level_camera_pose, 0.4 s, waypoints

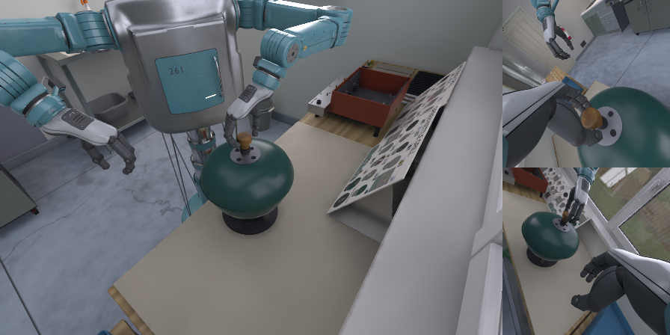R -308 350 396, 0 100 1, 99 0 -17, 39, tips 15 20 125, 24 73 125, 6 74 125. L -36 388 529, 1 100 0, 80 -1 60, 47, tips 16 -16 124, 23 -78 126, 7 -78 125. Base. Camera 1492, -4 68 73, 100 5 0
R423588349500600501599500483039t500500500i500500500m500500500 L491597382501600500580499560047t500500500i500500500m500500500 B500500500

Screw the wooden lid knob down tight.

Rt500501500 L490597383500600500512500599043t500497500i500504500m500503500
